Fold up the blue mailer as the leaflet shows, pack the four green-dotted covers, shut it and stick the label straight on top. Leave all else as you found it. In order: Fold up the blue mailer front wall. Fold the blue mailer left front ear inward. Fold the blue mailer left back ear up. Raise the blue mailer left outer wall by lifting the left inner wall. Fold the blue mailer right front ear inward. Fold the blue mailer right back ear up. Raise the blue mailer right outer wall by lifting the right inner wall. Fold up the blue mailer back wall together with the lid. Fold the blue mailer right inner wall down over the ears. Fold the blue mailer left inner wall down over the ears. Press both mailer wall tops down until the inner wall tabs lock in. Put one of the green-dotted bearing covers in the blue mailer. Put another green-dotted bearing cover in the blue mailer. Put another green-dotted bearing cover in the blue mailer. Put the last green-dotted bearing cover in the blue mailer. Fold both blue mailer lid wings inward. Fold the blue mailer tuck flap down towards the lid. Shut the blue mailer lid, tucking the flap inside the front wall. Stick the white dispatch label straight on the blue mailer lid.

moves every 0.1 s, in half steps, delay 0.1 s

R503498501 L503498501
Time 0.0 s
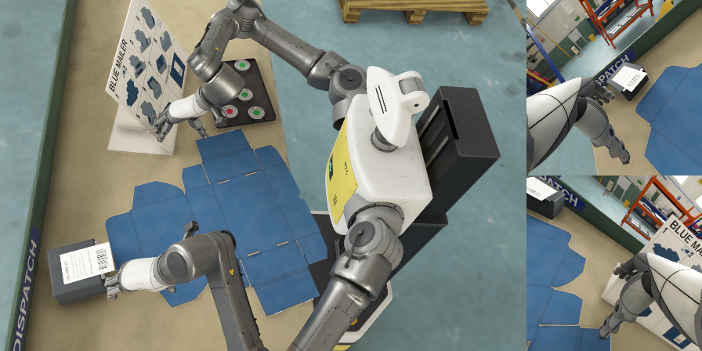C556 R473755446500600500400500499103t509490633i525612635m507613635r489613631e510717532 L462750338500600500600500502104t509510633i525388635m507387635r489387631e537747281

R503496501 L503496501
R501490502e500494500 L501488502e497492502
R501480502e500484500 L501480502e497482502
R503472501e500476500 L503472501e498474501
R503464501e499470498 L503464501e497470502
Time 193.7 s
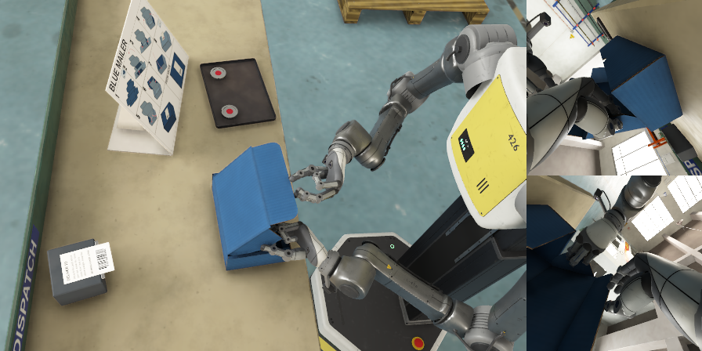C556 R547727393407485467533501406022t515530635i526568635m507568635r489543571e643746496 L531753368401499490510504401000t517461633i525448635m506446633r489452560e664755317

R495524489506516477500 Lt492466483i496518490
R491528489506524480500t502508498e547532417 Lt493465483i497523487m500506497
R486532490503528486500t501508498e563534395 Lt493465483i497522488
R487528491500524493500 Lt493465483i495518491
R492520495500516496500t500502500 Lt493465483i495516493
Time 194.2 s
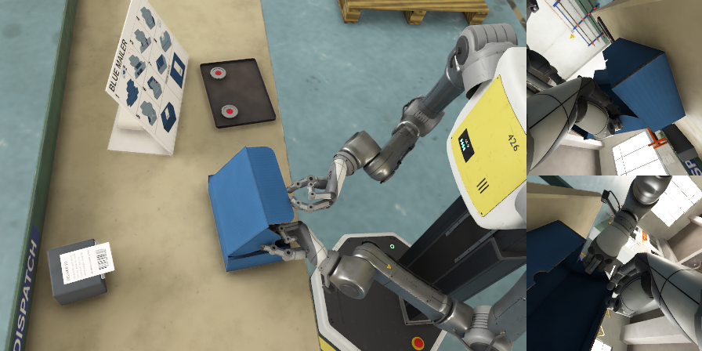C556 R545734391401500485515500401012t517538633i526567635m506566634r489543571e653752480 L531753368401498490510504401000t517461633i525448634m507446634r489453560e664755317

R500508500501504497500 L507510500501500497500t493465483
R507500503502494499500t500498501m501502501 L507512500500500496500t493465483i494516492
R512492504500488500500t499497501 L507514500500502493500t493464483i494518491m499507497
R519486504500486500500t499496501m501503501 L507516500500502493500t493464483
R523484502500488500500t499495501 L507516500500500493500t493464483i494517492
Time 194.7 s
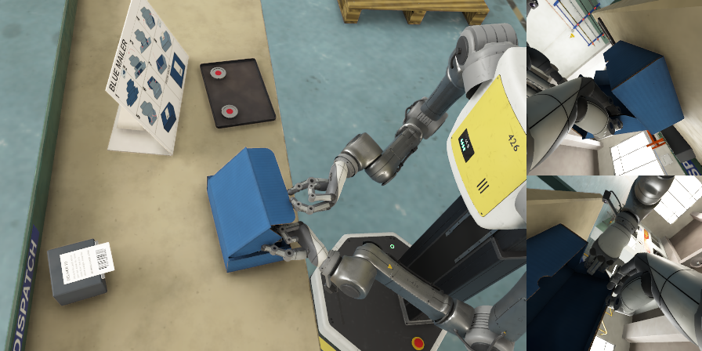C556 R547735392401501483517500401012t517538633i526568635m507567635r489543571e655753478 L532754368400501490510504401000t517460634i526448635m506446634r489453560e665755317

R522482500t499495501m500503501 L507514500500500493500t493464483
R514488500m500502501 Lt493464482i494518491
R509494499 L503508498t493464482
Rm500499500 Lt493464482
Lt493464483i494519491
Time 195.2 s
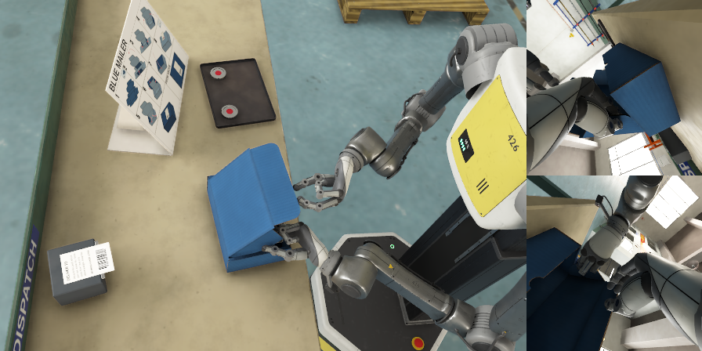C556 R550732392402502479521500402019t516533635i526568635m507570636r489543571e654751484 L532755368401503490510504401000t517460634i525448635m506446634r489453559e665755318

Rt500499500i500501500m500500499 Lt493464483
R502496499497500495500t499496500i500505500m500504500 Lt493464483
R502492499493502490500t499492500i500508500m500508500 Lt493464482i494518491
R502484499489506483500t498490500i500510500m500510500 Lt493464482
R502478499482508476500t498490500i500511500m500510500 Lt493464482
R502474499480510473500t499490499i500510500m500510500 Lt493464482i494519491
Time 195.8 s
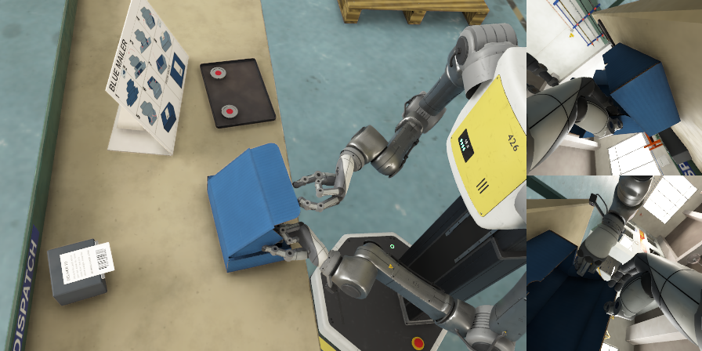C556 R550731392402508481519494402034t514525635i526576635m507576635r489543571e655752481 L532755369401503490510504401000t517460634i525448635m506446634r489453559e665755318

R502474499480510470500m500506500 Lt493464482
R501474497480510470500 Lt493464482
R501474497479510471500t500499500 Lt493464482i494519490
R500474500479510471500e480508470 Lt493464482
R500476500480508470500e461504492 Lt493464482
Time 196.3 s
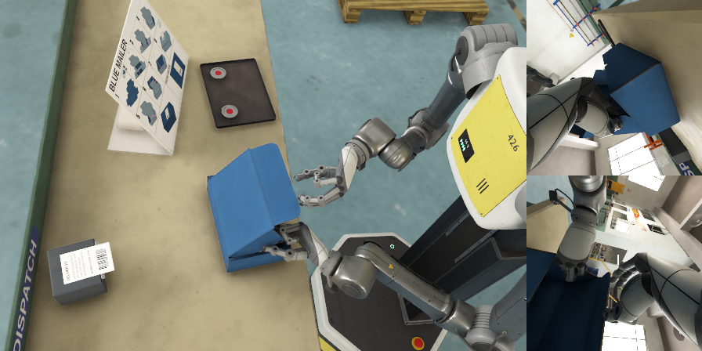C556 R550725392406531486505472404053t513516634i526585635m507585635r489543571e656755468 L532755369401503490510504401000t517460634i525448635m506446634r489453559e665755318

R498476501480508470500e451504498 Lt493464482
R494478502479510471500e450502499 Lt493464482
R488482500479510471500e444500505 Lt493464482
R481490500480510470500e441496507 Lt493464482
R478492502480510470500e443496501 Lt493464482
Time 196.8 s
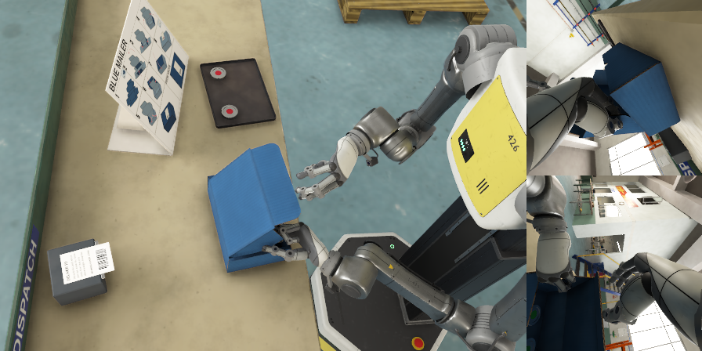C556 R549721392417554485487455412053t513516634i526586635m507585635r489543571e643756467 L532755368401502490510504401000t517460634i525448635m506446634r489453559e665755318

R478492502479510471500e444496503 Lt493464482
R477494501479510471500e452496493 Lt493464482
R475494502480508470500e452494495 Lt493464482i493520490
R476492504480508470500e451490501 Lt493464482
R476494504479510471500e460494493 Lt493465482
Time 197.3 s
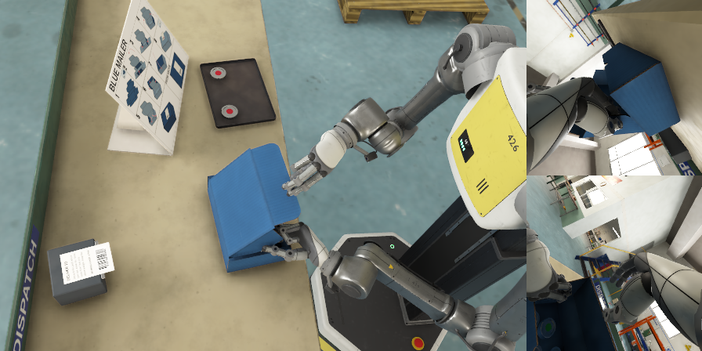C556 R543720392434572479465446423053t513516634i526586635m507585635r489543571e629754467 L532755368401502490510504401000t517460634i526448635m506446634r489453559e666755318

R473496503479510471500e463494491 Lt493464482i493519490
R474496500479508471500e456488505 Lt493464482
R477496501482508471500e462488503 Lt493464482m500506497
R481496503484508475500e475494490 Lt493464482i493520490
R488502503487506484500e491500489 Lt493464482
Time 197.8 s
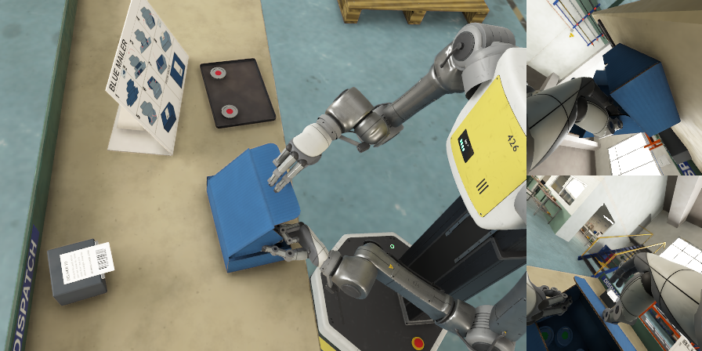C556 R537719393454583469443446438054t513516634i526586635m507585635r489543571e618752467 L532755368401503490510504401000t517460634i526448635m506446634r489453560e666755318

R494510502492504491500e504502495 Lt493465483
R501520502497502495500e519504500 Lt493465483
R506530501e528506503 Lt493464483
R507530500 Lt493464483
R507524500 Lt493464483
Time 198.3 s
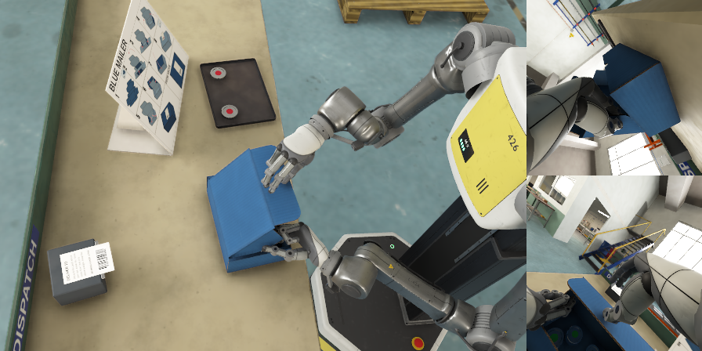C556 R535723393461585465436448443052t513517634i526586635m507585635r489543571e620752466 L532755368401503490510504401000t517460634i526448635m506446634r489453560e666755318

R504514500 Lt493464483
Rt500498501 Lt493464483
Rt499497501 Lt493464482
Lt493464482
Lt493464482
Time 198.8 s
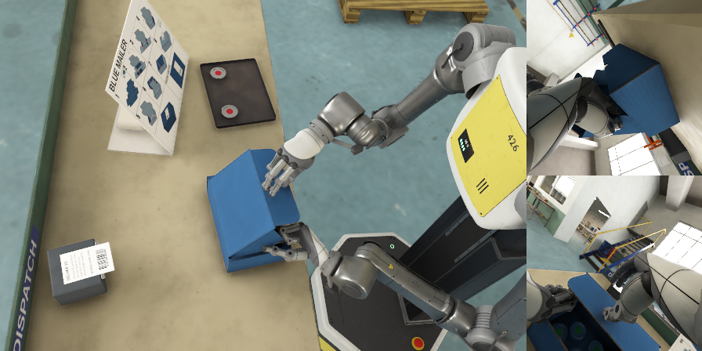C556 R536727393461585465436448443051t513518634i526586635m507585635r489543571e623753466 L532756368401503490510504401000t517460634i526448635m506446634r489453559e666755318

Rt499496500 Lt498473489i495516493m500504498
Lt497490497i498505498m500501499
Lt500501500i501500500m500499500
Rt499496500 Li501500500
Li500499500
Rt499496499 Lt500500499m500499500
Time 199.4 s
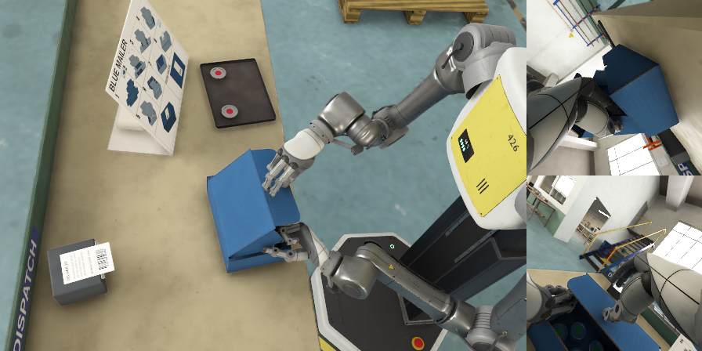C556 R536727393461585465436448443053t513516634i526586635m507585635r489543571e623753466 L533756369401503490510504401001t516462634i526446636m507444635r489453560e666755318

Lt500502499i500497500m500497499
Lt499506500i501491500m500492500r500502503
Lt499507500i500485501m500490501r500502504
Lt499504501i500490500r500503509
Lt500500501
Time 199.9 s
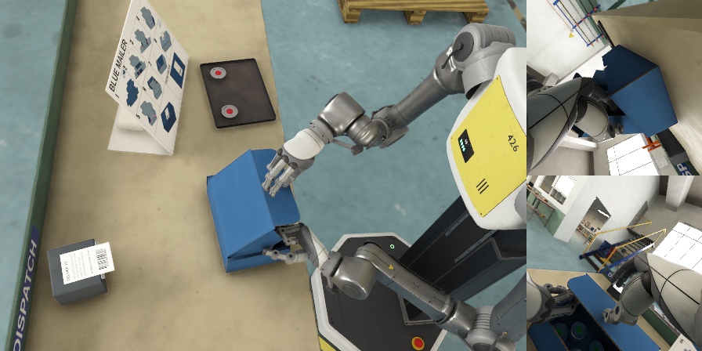C556 R536727393461585465436448443054t513515633i526586635m507585635r489543571e623753466 L533756368401504490510504401018t515469634i526434636m507435635r489455563e666755317

Rt500498501 Lt500498500r500501506
Lm500499500r500500508
Lr500500508
L503498501t500499500
L515498505499494498500r500500504
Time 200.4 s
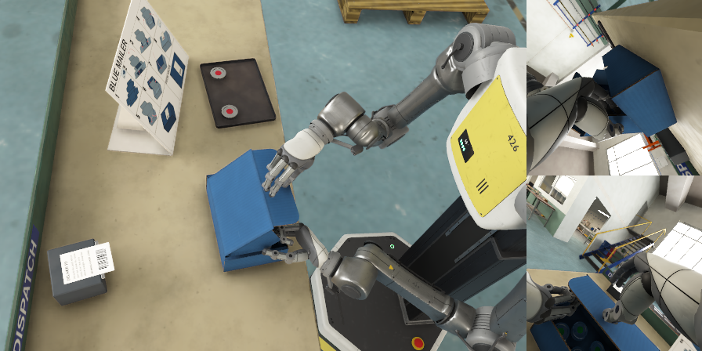C556 R536727393461585465437448443054t513515634i526586635m507585635r489543571e623753466 L533756368401504490510504401019t516467634i526432636m507432635r489457575e666755317

L531498511497490495500r500499502
Rt500499500 L551496517497484492500r500500496
R503500501 L564496518497478492500r500500494
L556494509497480492500
Rt500499500 L541494493499488491500
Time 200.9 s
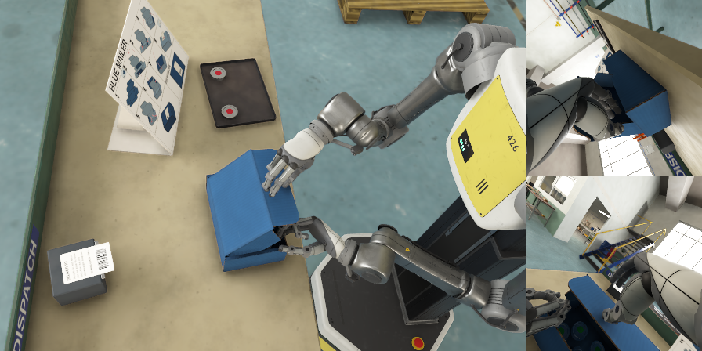C556 R536727393461585465436448443054t513515634i526586635m507585635r489543571e623753466 L544756371403510477523501403018t516466634i526432636m507432635r489457573e679754334

L528492465503494486500e527492504
L521488444505498482500
Rt500499500 L515488438506500480500
L509488444506498480500
L496488460508498478500e470508457
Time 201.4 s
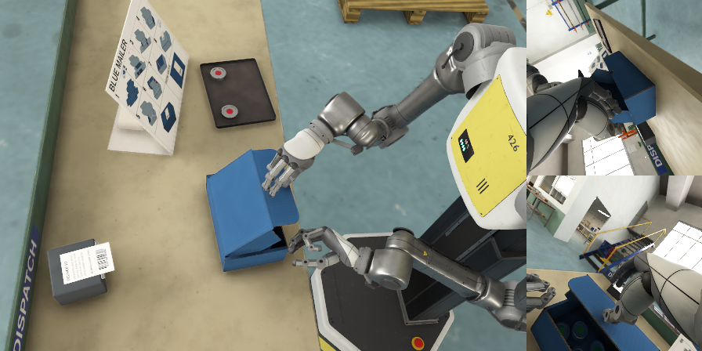C556 R536727393461585465436448443054t513515634i526586635m507585635r489543571e623753466 L550754360407525474527500404018t516466634i526432636m507432635r489457572e686753334

Rt500501500 L481488474508498476500e446512454
L464490481509498473500e418514451
L451490484510498467500e396512446
L448488486511498465500e381504441
L447488484511496465500e377496439
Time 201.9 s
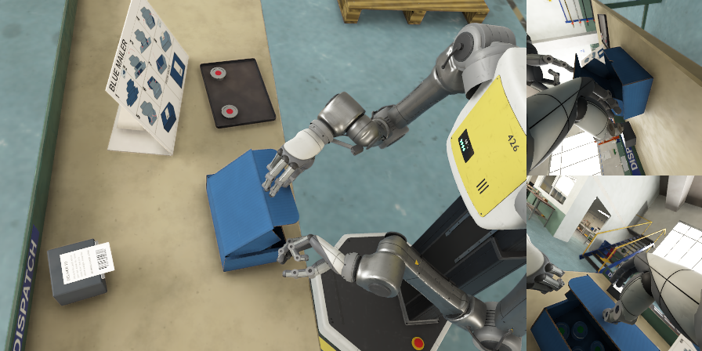C556 R536727393461585465436448443054t513515634i526586635m507585635r489543571e623753466 L542753353417550476528501404018t516466634i526432636m507432635r489457572e670755320

L447490484512496464500
L447490484512496464500
L448488486511498465500
L448488486511498465500
L447488484513496465500
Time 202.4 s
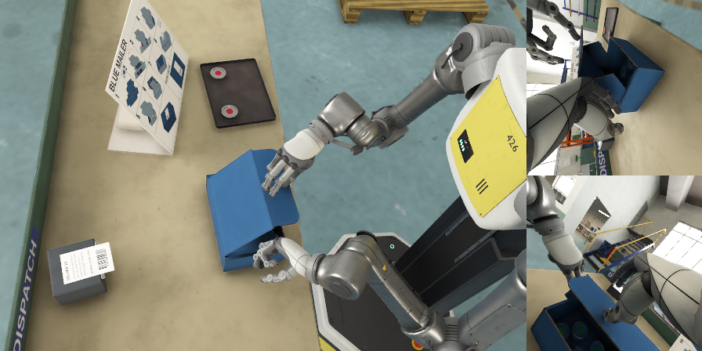C556 R536727393461585465436448443053t513516634i526586635m507585635r489543571e623753466 L528752349439576480532500405018t516466634i526432636m507432635r489457572e639752309

L445490485513496465500
L445496495512496466500
L444500505512496466500e409464518
L442506516513494465500
L441510524514492467500
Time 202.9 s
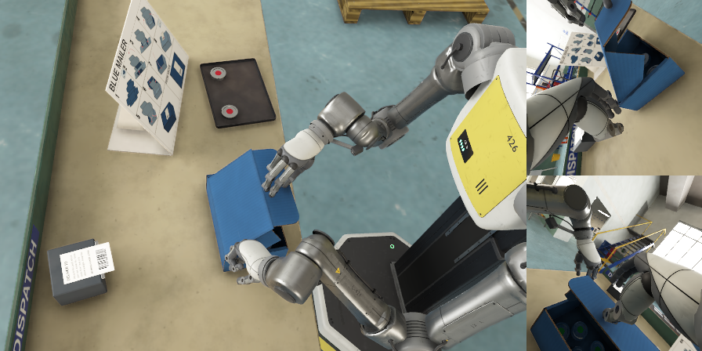C556 R536727393461585465436448443053t513516634i526586635m507585635r489543571e623753466 L514752348468594488535500406018t516466634i526432636m507432635r489457572e613743309

L444512527514492470500
L449512528511494474500e430454517
L456514535509494477500e439454509
L464518547508494483500e450462515
L475522564505498490500e461470518
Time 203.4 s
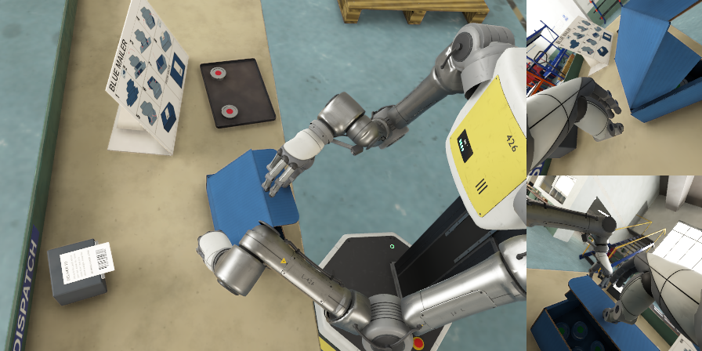C556 R536727393461585465436448443053t513516634i526586635m507585635r489543571e623753466 L500757357495600498541500409018t516466634i526432636m507432635r489457572e593732314

L481524577502500496500e468474516
L485524581502500499500e472476516
L489524579e471474514
L495520565503500501500e477476508
L502516547e485482503
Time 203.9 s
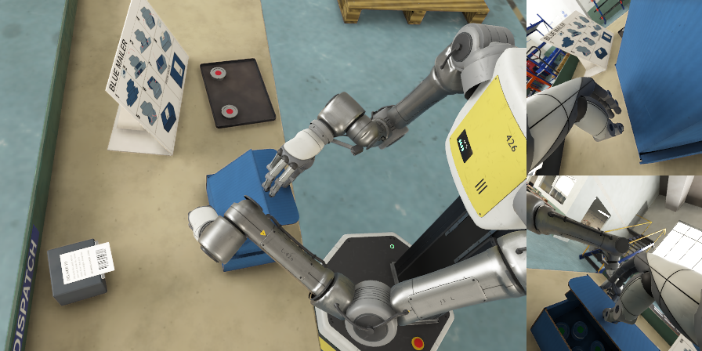C556 R536727393461585465436448443053t513516634i526586635m507585635r489543571e623753466 L496763377500600499542499409018t516466634i526432636m507432635r489457572e583724319

L513508527e499498498
L521502515501500502500
L518500505
hold
hold
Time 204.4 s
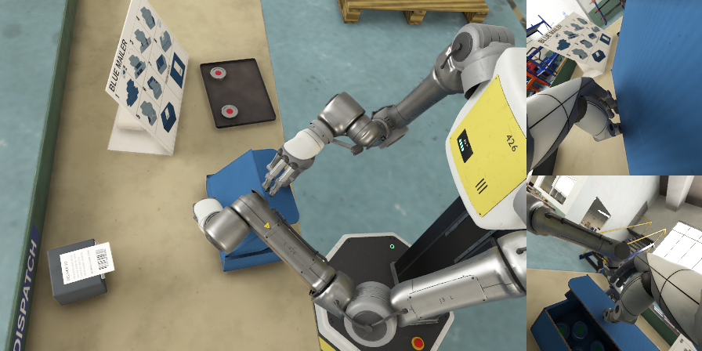C556 R536727393461585465436448443053t513516634i526586635m507585635r489543571e623753466 L498765382500600500542500409018t516466634i526432636m507432635r489457572e583723318

R499508498500504500500t500499500e502500499 L503498501
R497516495502508499500e502500499
R497524492503508498500e497498507
R497528492504506495500e499500506
R497532495504504495500
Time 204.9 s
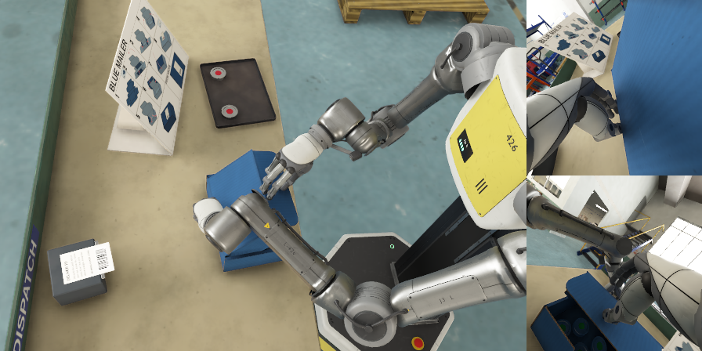C556 R535731393461587469433450445054t513515634i526586635m507585635r489543571e623753467 L498765382500600501542500409018t516466634i525432636m507432635r489457572e583723318

R498532497504502495500
R495532496506500494500
R491532494506498491500t500502500
R484530494506498491500
R481524493507500493500t501503500 Li500501499
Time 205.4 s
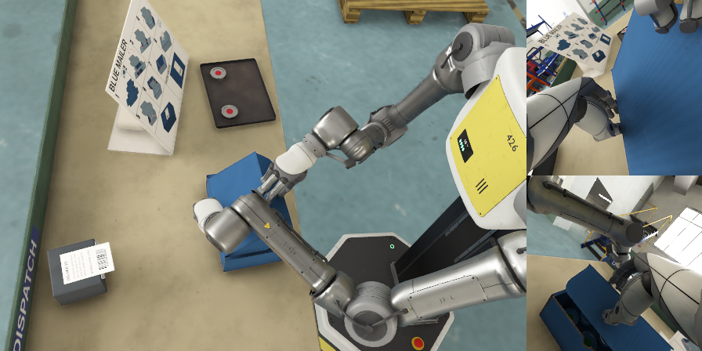C556 R534739392467591474429458444056t513513634i526586635m507585635r489543571e623753466 L498765382500600501542500409018t516466634i525432636m507432635r489457572e583723318

R481518493507500493500t501504500
R482510495506500494500
R488504496 Li501500500
Rt501504500
Rt501505500
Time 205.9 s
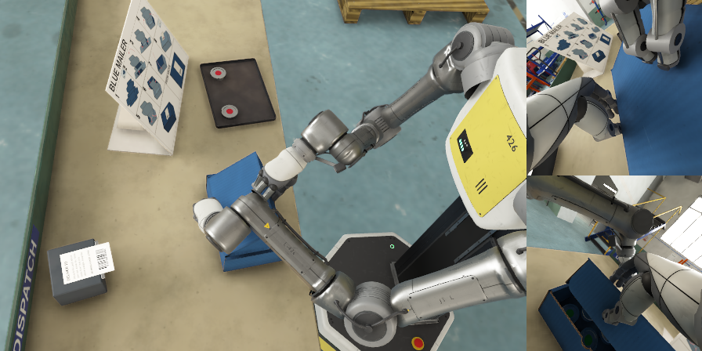C556 R530743391472594479427465442055t513514634i526586635m507585635r489543571e617752465 L498765382500600501542500409018t516466634i526433635m507432635r489457572e583723318

hold
R502502499t501505500
R506510501498498504500t501505500 Li500500501
R509518503494498506500t501505500
R515528505490498511500
R518534505490498514500
